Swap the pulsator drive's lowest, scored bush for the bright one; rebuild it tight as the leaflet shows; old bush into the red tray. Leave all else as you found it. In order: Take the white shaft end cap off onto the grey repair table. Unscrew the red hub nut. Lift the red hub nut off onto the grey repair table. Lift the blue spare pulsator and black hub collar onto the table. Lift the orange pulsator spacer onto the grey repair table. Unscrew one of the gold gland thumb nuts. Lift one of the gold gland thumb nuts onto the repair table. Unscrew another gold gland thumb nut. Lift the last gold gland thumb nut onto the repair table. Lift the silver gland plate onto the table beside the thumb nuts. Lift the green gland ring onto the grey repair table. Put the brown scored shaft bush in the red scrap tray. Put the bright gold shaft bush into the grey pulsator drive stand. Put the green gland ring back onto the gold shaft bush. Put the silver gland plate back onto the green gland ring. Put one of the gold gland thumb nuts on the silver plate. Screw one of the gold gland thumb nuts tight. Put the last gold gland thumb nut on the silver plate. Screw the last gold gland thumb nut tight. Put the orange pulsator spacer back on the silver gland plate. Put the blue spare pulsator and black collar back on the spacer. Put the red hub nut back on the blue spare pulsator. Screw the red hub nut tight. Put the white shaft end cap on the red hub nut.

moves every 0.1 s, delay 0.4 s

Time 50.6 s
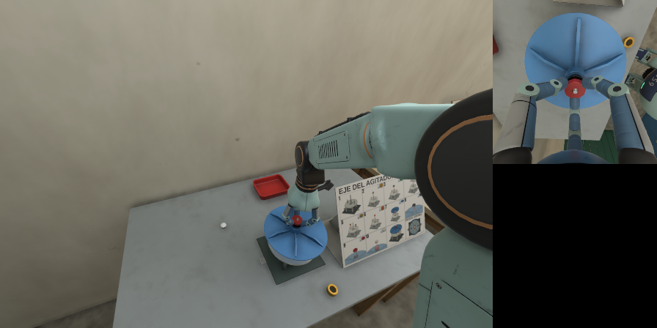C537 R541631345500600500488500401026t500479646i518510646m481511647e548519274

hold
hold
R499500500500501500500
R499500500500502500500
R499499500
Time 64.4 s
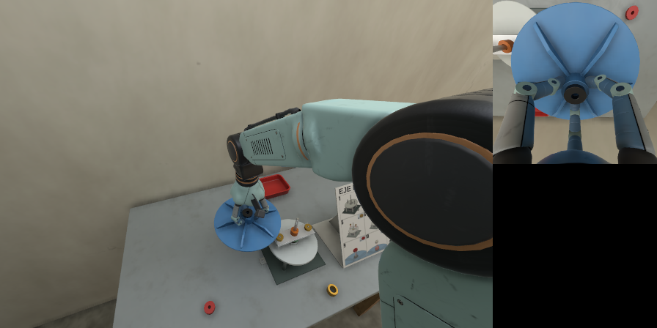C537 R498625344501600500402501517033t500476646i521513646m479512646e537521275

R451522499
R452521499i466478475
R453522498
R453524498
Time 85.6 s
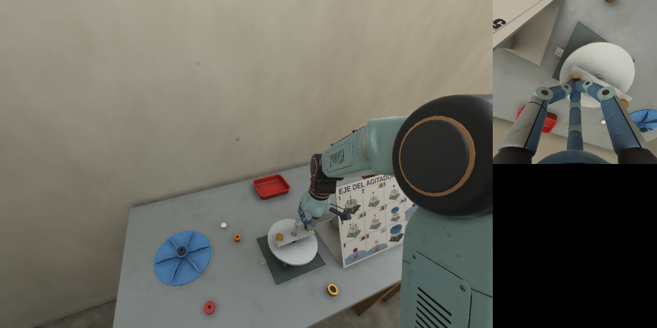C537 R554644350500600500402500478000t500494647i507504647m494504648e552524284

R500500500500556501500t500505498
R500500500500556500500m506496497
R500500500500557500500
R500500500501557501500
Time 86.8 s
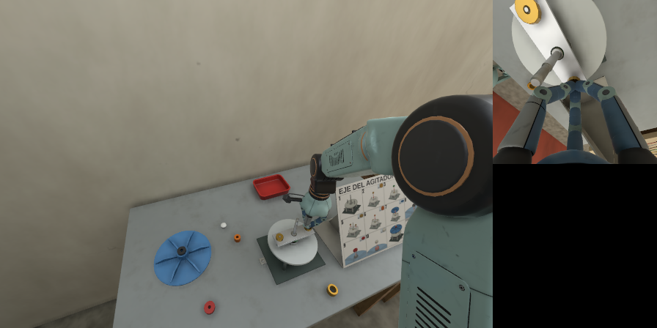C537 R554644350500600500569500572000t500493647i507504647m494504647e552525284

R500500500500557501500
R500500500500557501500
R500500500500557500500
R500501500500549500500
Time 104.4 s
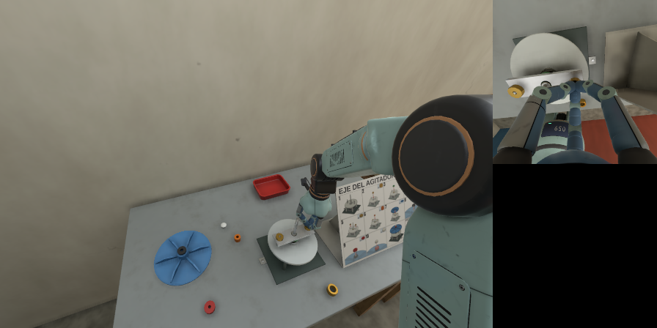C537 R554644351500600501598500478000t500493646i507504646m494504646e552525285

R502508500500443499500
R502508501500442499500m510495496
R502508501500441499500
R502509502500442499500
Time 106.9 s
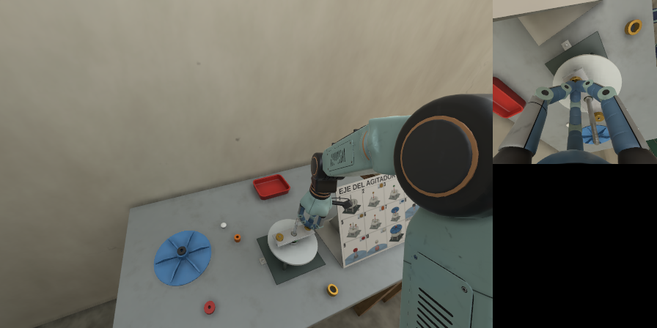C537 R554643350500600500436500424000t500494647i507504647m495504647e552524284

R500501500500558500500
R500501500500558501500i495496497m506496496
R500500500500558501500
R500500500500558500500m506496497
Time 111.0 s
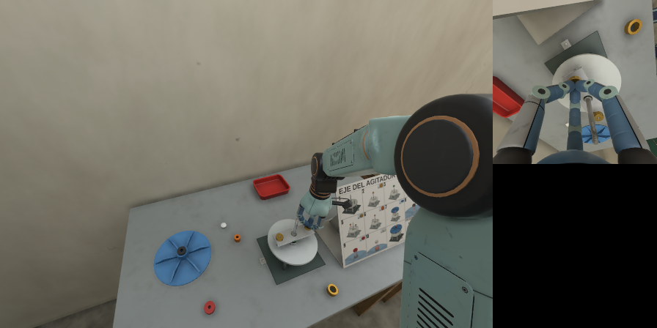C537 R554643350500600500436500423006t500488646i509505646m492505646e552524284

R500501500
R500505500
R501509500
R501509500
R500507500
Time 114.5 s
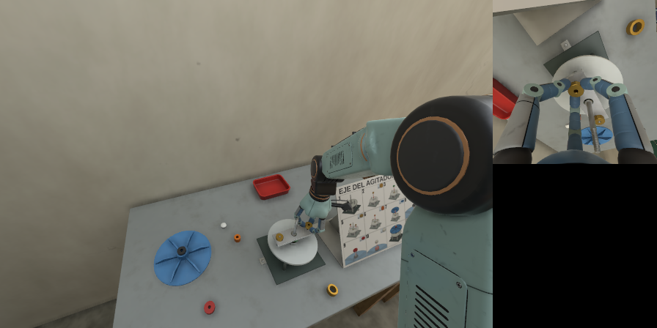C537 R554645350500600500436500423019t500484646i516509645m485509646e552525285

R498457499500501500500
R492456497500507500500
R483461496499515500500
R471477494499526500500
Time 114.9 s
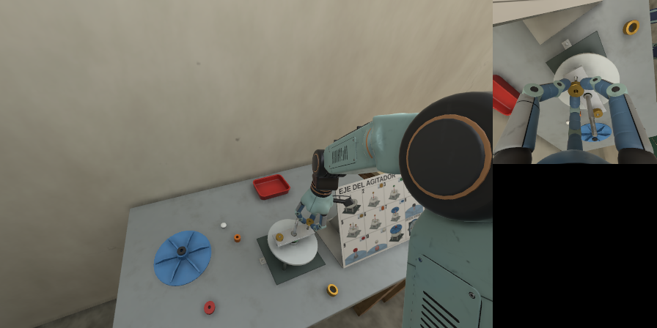C537 R554639350500600500436500423019t500484646i516509645m484509646e552523282

R460494492500535500500
R455509491500540501500
R453517490500542501500
R452521490500544501500
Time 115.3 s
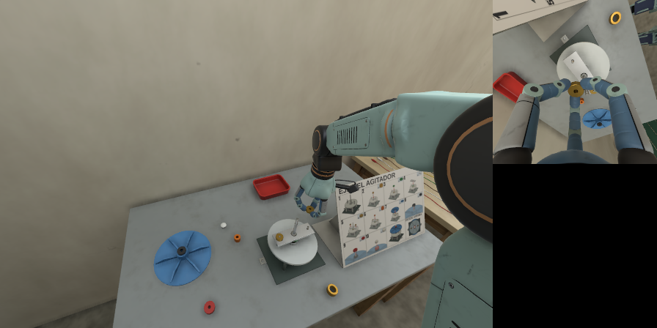C537 R549621349500600500424500435019t500484646i516509645m485509646e551519273

R452521490500544501500
R452521490500543502500
R452521489500543502500
R453521489500543501500
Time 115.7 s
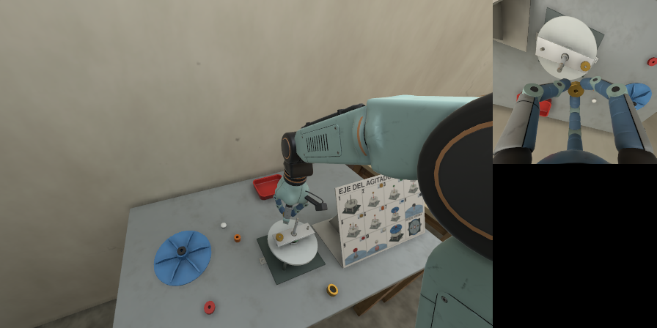C537 R529626345501600500401501489019t500484646i516509645m485509646e546518271

R453522490500543501500
R456527491500540502500
R460534492500536502500
R469541494500528501500
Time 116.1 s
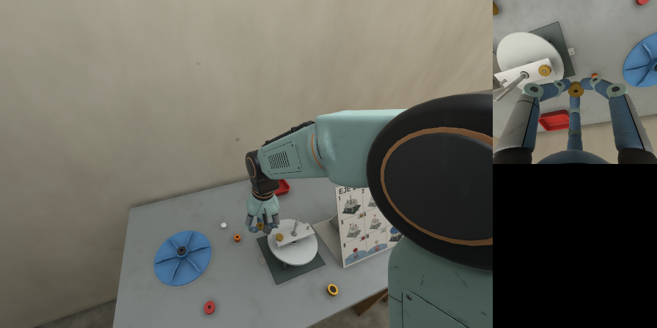C537 R509635340501600500414501551019t500484646i516509645m485509646e540521275

R478547496500520501500
R488550498501511501500
R496549500501504501500
R500543500
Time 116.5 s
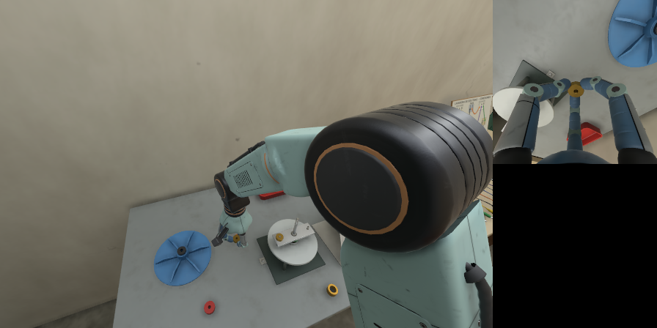C537 R491647336501600500455501589019t500484646i516509645m485509646e530526282

R501534500i482492490m518490489
R501524500
R500515500
R500507500
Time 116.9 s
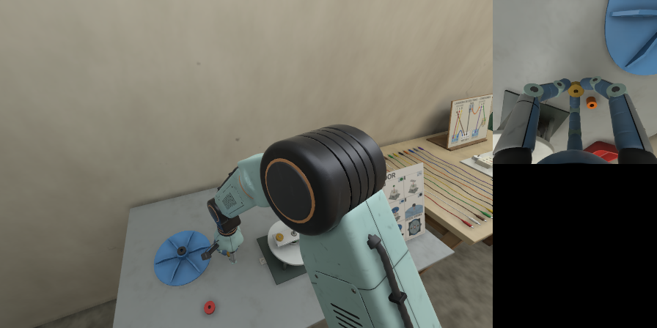C537 R486668335501600500468500595019t500484646i516509645m485509646e520536291

R500503500
hold
hold
hold
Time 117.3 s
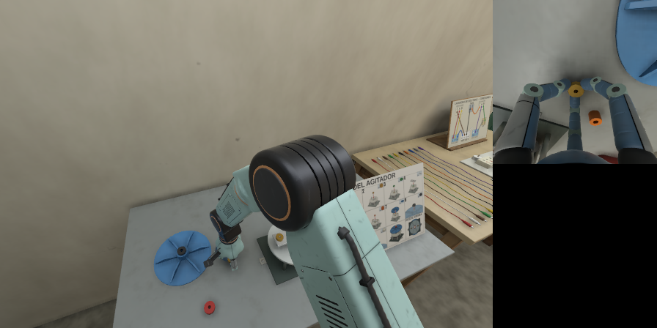C537 R486677335500600500468500595019t500484646i515510645m484509646e517543296

Rt500507497i491495496m510495495
Rt500501500i499500500m501500500
Rt500498500i502501500m498501500
Rt500496500i503502500m497502500
Rt500492500i505502500m495502500
Rt500492500i505502500m495503500
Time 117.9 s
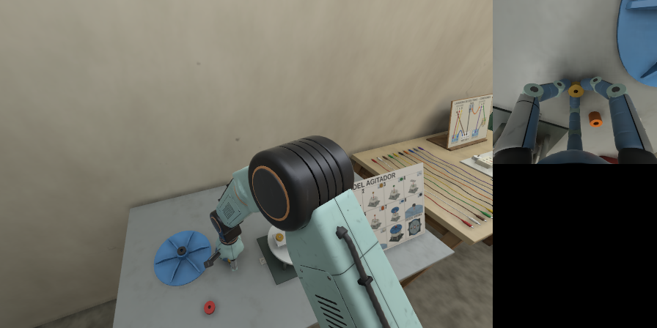C537 R486678335500600500468500595020t500484646i516510646m484509646e517543297

Ri503501500m497502500
Rt500496500
hold
Rt500502500i497498499m504498499
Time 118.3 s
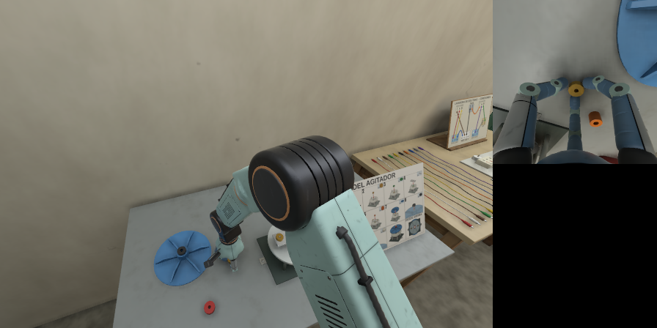C537 R486678335500600500468500595030t500478646i520512646m480511646e517543297

R500495500t500509498i490494496m511493496
R500485500t500515495i483490492m517490492
R503473500500504500500t500498501i503502502m496502501
R507463500500509500500i509505504
R513457501499518500500
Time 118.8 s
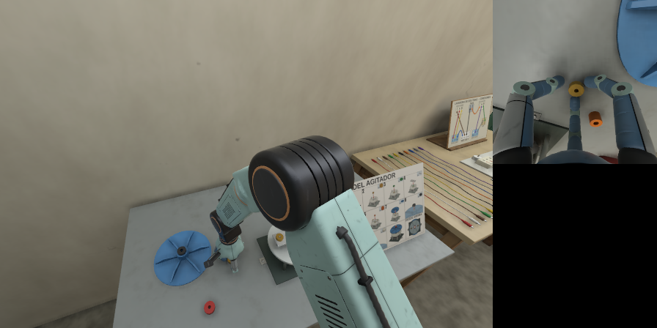C537 R486678335500600500468500595035t500474646i521513646m479513646e517543297

R520456502499529500500m495503502
R526461504500537500500
R528468504500541500500
R529474504499543500500
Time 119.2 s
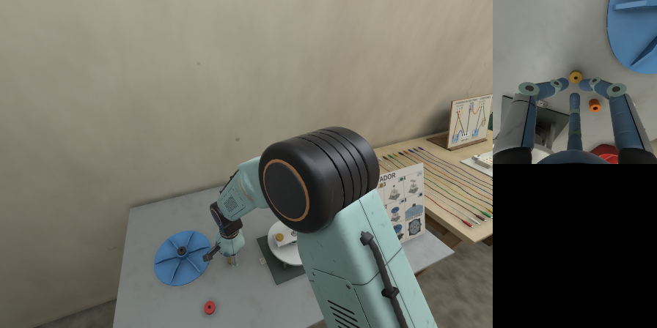C537 R488667335500600501474499596025t500478646i517510645m483510645e521536292

R530477504499545500500
R531479504500545500500
R530479504500545500500
R530479504500545500500
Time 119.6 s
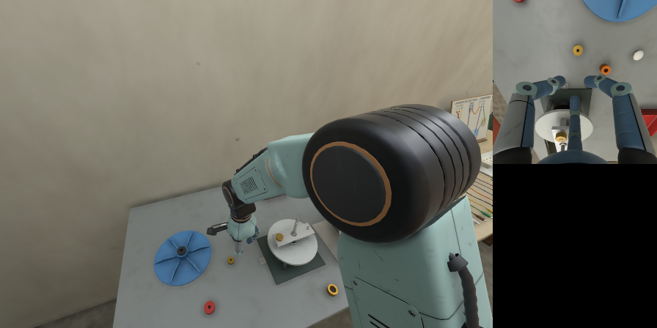C537 R498650337500600501525500597035t500475647i522513646m478513647e531527283

R530480504500544499500
R528483503499541499500
R523487503500535500500
R519495503500529500500
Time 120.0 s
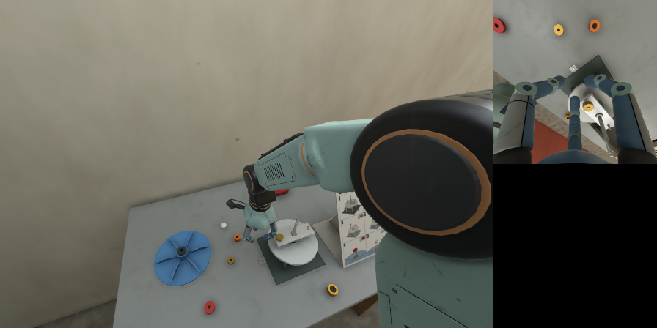C537 R511640338499600500580501560035t500475647i522513646m478513647e539522277

R516505502500523500500
R511515502500516499500
R505524501500508499500
R501524500
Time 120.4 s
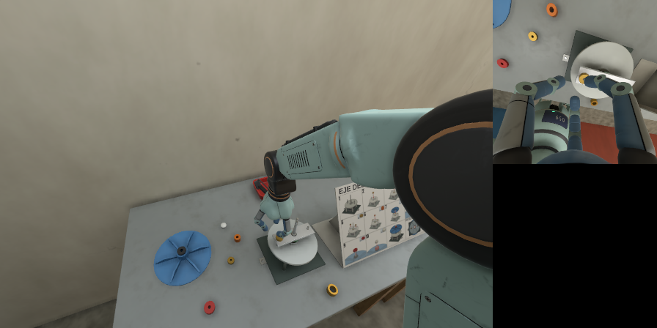C537 R523633340499600500600501503035t500475647i522513646m478513647e544519273

R500518500500501500500
R500511500
hold
R500501500
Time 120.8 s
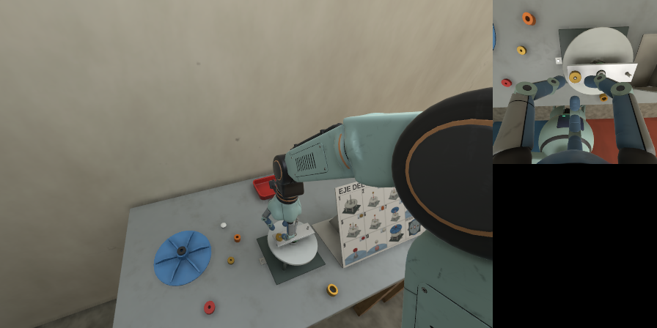C537 R527639341500600500598500478035t500475647i522513646m478513647e544520276

hold
hold
hold
Rt500505500i496498500m504498500
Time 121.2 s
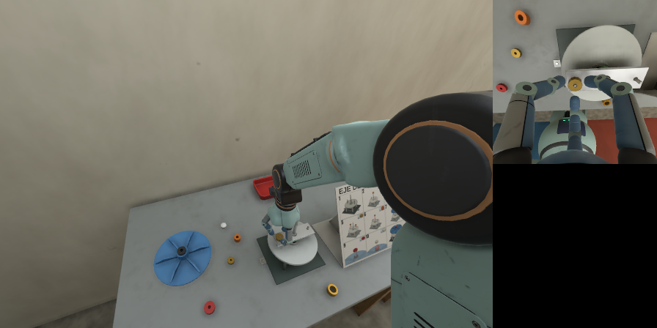C537 R528644341500600500597500477035t500475647i522513646m478513647e543522279

hold
Rt500505500i496498500m504497500
Rt500505500i496497500m504497500
Rt500505500i496497500m504497500
Rt500505500i496497500m505498500
Rt500505500i496498500m505498500
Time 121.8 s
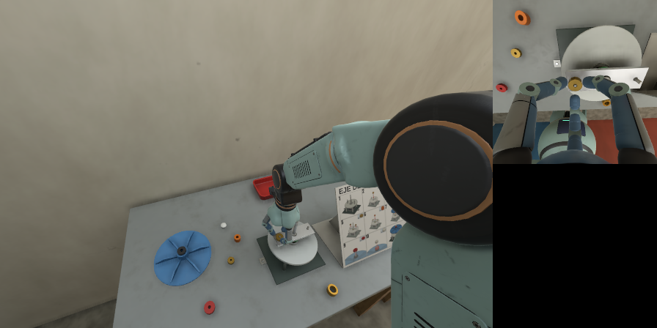C537 R528644341500600500597500477027t500479647i519511647m481511647e543522279

Rt500505500i495498500m505498500
Rt500505500i495498500m505497500
Rt500505500i495497500m505497500
Rt500505500i495497500m505497500
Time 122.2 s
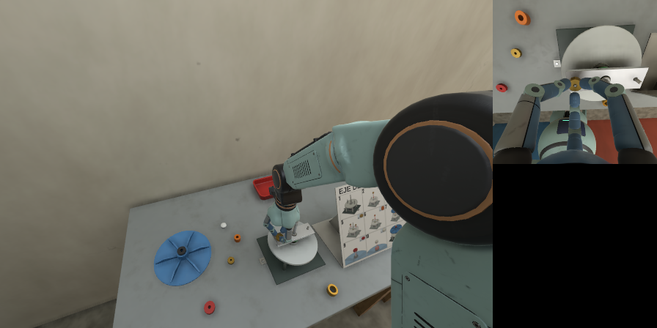C537 R528644341500600500597500477016t500485647i515508647m486508647e543522279

Rt500505500i495497500m505497500
R500503500t500504500i495497500m505497500
R501507500t500504498i495497497m506496497
R501509500500487500500t500505497i494496496m506496496
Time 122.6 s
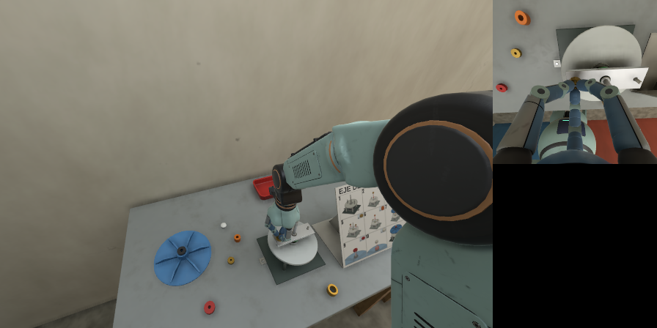C537 R528644341500600500597500477004t500491647i509506647m491505647e543522279

R500509500500465500500t500507496i492496495m508496495
R500508500500450499500t500508496i492495495m509495495
R501508500500445499500
R501508501499445499500t500507497
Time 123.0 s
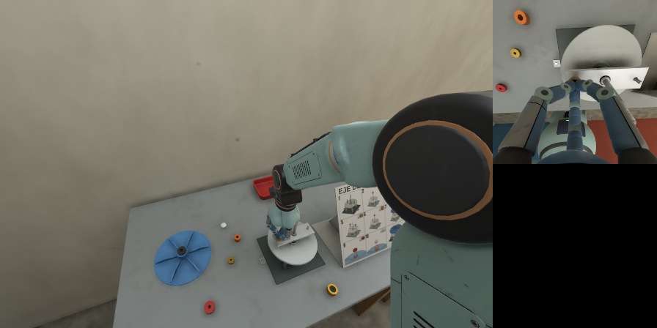C537 R528644341500600500598500479000t500493647i507504647m493503647e543522280

R501508501499444499500
R501508501500443500500
R501508501500444500500
R501508501500445499500
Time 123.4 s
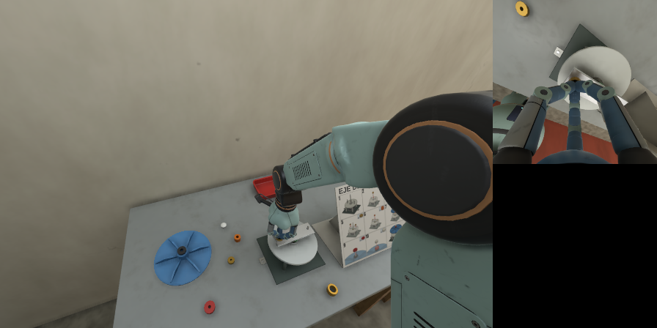C537 R528645341500600500587500549000t500493647i506504647m493503647e543522279

R501508501500445499500
R501508502500443499500
R501508502500443499500
R501508502500444499500
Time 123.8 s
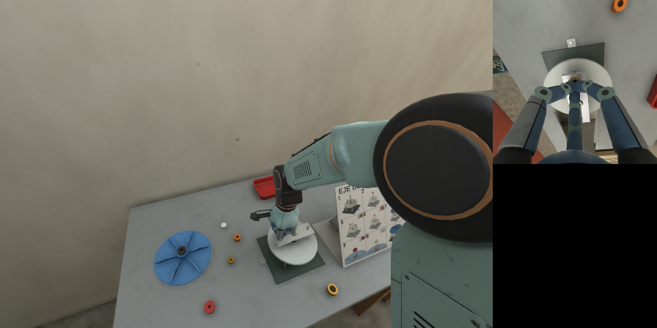C537 R528644341499600500523500597000t500493647i506504647m493503647e543522280

R500508502500444499500
R500508502500444500500
R500508502500444500500
R500508502500444500500
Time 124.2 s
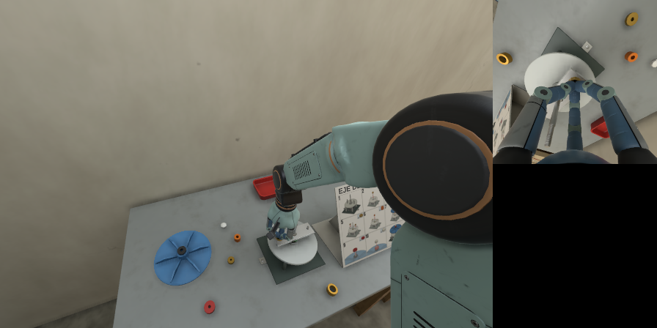C537 R528644341500600500443500582000t500493647i506504647m493503647e543522280

R500508502500443499500
R499508502500443499500
R499508502500445500500
R499508501500444500500
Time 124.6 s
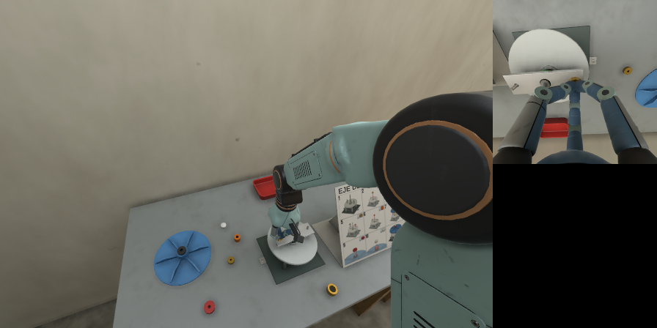C537 R528644341500600500401500514000t500493647i506504647m494503647e543522280

R499508501500444500500
R499508501500444499500
R499508501500444499500
R499505501500456500500
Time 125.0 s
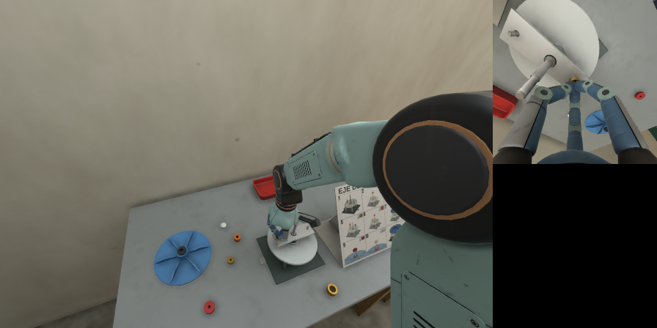C537 R528644341500600500423500436000t500494647i507504647m494504647e543522280

R500500500500479500500
R500498500500494500500
hold
hold
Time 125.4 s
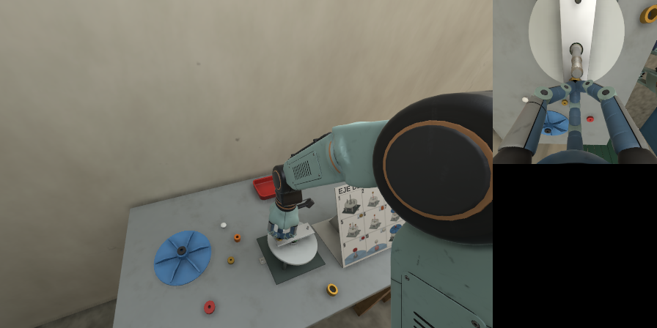C537 R528644341500600500493500400000t500494647i507504647m494504647e543522279

R500500500
hold
R500500500500513500500
R500500500500535500500
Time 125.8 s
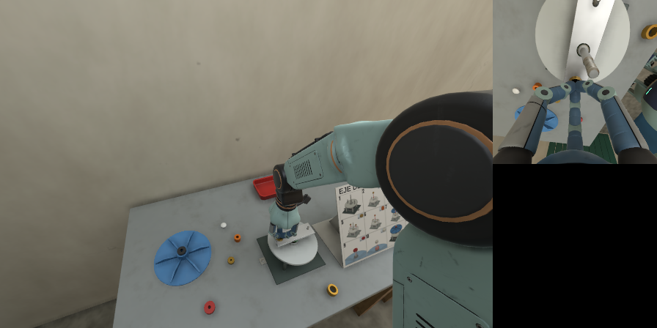C537 R528644341500600500504500400000t500494647i507504647m494504647e544522278

R499500500500550501500t500505498i495497497m506496497
R499500500500554501500
R500500500500556500500
R500500500500556500500t500504498m506497497
R500501500500556501500
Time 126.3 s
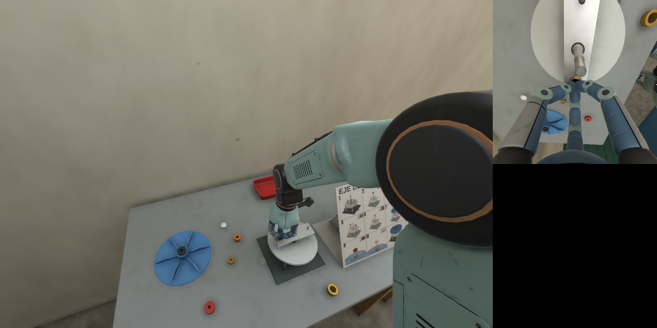C537 R528644341500600500480500402000t500494647i507504647m494504647e544522278

R500501500500556501500
R500500500500556501500
R500500500500556500500m505497497
R500500500500556500500
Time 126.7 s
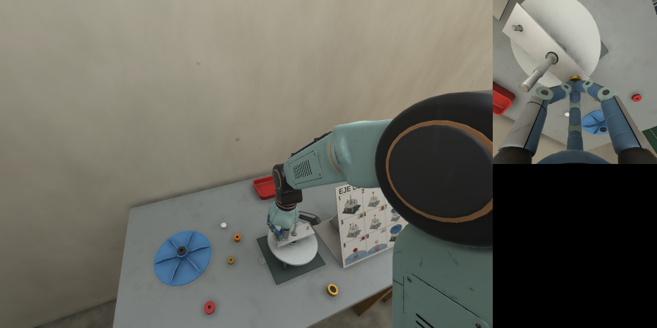C537 R528644341500600500414500449000t500494647i507504647m494504647e544522278

R500500500500555501500
R500500500500555501500
R500500500500556501500
R500500500500556501500
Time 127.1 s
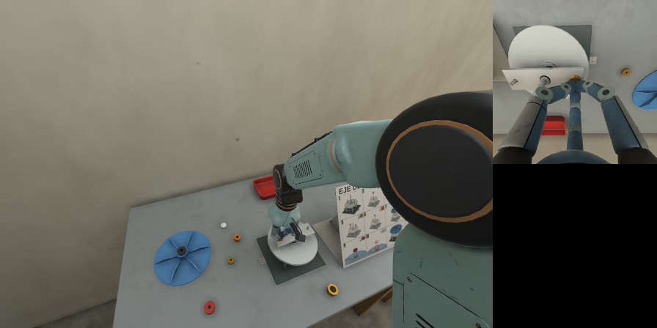C537 R528644341500600500405500530000t500493647i507504647m494504647e544522278

R500500500500556501500
R500500500500556500500t500503497
R500500500500556500500
R500500500500555501500
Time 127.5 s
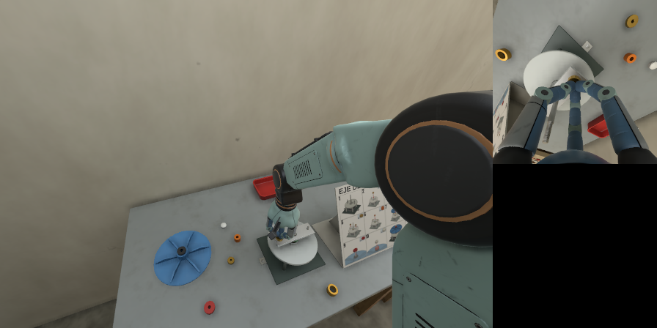C537 R528644341500600500458500591000t500494647i507504647m494504647e544522279

R500500500500556501500t500504498m505498497
R500500500500556500500
R500501500500555500500
R500501500500555500500
